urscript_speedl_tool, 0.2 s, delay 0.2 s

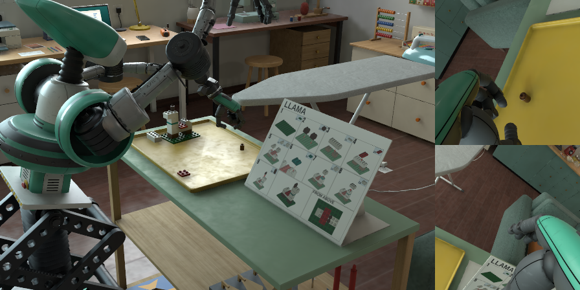R 87 272 1612, -1 100 0, 89 1 47, 96, tips 15 -12 123, 21 106 124, 4 106 125, -13 107 122, -28 104 102. L 46 701 1829, 0 100 0, -99 0 15, 13, tips 18 -27 107, 17 -67 108, 6 -43 74, -10 -40 66, -22 -39 60. Base. Camera 1536, 0 38 92, 100 0 0

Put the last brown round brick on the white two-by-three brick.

speedl(in_tool([0.000, 0.000, 0.000, 0.00, 0.00, 0.00]), a=5) # right
rq_move(0) # right
set_thumb([0.000, 0.000, 0.000]) # right
set_index([0.000, 0.000, 0.000]) # right
set_middle([0.000, 0.000, 0.000]) # right
set_ring([0.000, 0.000, 0.000]) # right
set_little([0.000, 0.000, 0.000]) # right
speedl(in_tool([0.024, -0.043, 0.051, -0.02, 0.04, -0.17]), a=5) # left
rq_move(219) # left
set_thumb([0.000, 0.000, 0.000]) # left
set_index([0.000, 0.000, 0.000]) # left
set_middle([0.000, 0.000, 0.000]) # left
set_ring([0.000, 0.000, 0.000]) # left
set_little([0.000, 0.000, 0.000]) # left
set_base([0.000, 0.000, 0.00])
